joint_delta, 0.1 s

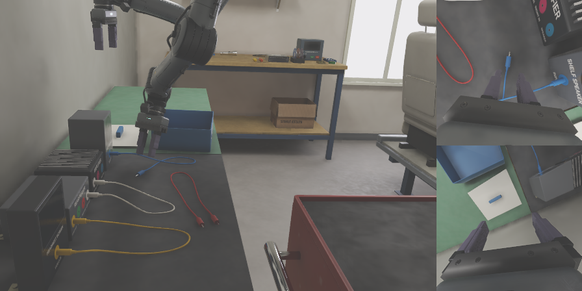R joints 28 -11 -29 84 11 -114 21, 515 3 375, 0 0 -100, 0 100 0, 94. L joints 7 26 -60 84 -18 -82 -26, 295 200 65, 9 40 -91, 98 -21 0, 34. Torso joints 785. Base. Camera -149 1301 511, 17 -93 -33, -98 -20 4

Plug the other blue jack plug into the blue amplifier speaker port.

L491495514496503499505500
